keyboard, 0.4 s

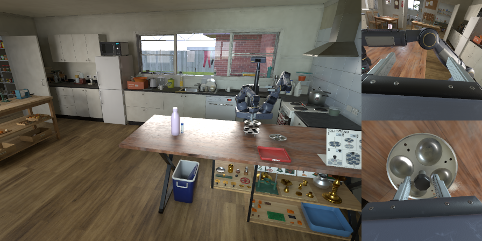R 783 721 2021, 0 100 0, -79 0 -62, 46. L 999 435 2265, -98 7 16, 16 -11 98, 110. Base. Camera 894, 0 34 94, 100 0 0

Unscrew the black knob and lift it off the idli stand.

R> x38
